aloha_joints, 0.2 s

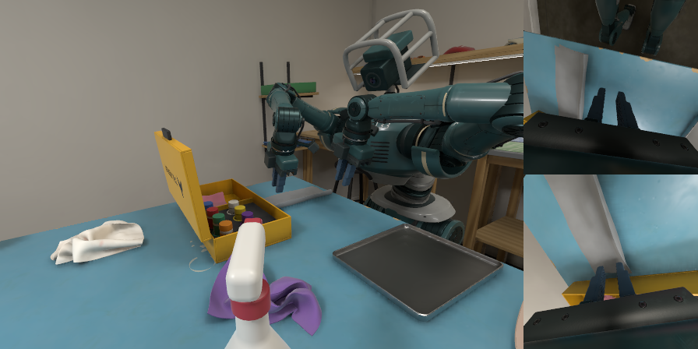R joints 119 -2 -112 75 -63 98 -108, 450 -7 75, -1 -35 -94, 8 93 -35, 20. L joints 124 48 -98 135 -61 69 -95, 288 85 91, 1 -31 -95, -2 95 -31, 20. Torso joints 260. Base. Camera 792 669 338, -38 -88 -29, -91 41 -6
[2.161, 0.840, -1.718, 2.348, -1.065, 1.200, -1.661, 0.18, 2.077, -0.030, -1.947, 1.308, -1.095, 1.711, -1.878, 0.18, 0.260, 0.000, 0.000, 0.000]

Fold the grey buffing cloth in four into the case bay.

[2.234, 0.902, -1.746, 2.326, -1.010, 1.403, -1.750, 0.18, 2.086, 0.083, -1.919, 1.384, -1.069, 1.642, -1.819, 0.55, 0.259, 0.000, 0.000, 0.000]
